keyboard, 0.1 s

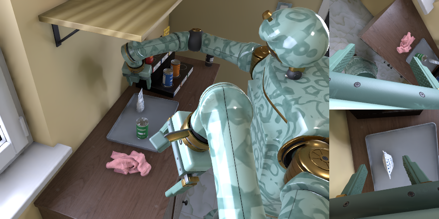R -70 662 980, 8 92 38, 98 0 -22, 71. L 28 451 373, -38 90 21, -22 -30 93, 110. Base. Camera 1609, 3 63 78, 100 -5 0

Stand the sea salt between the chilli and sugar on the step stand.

R> f3 x38
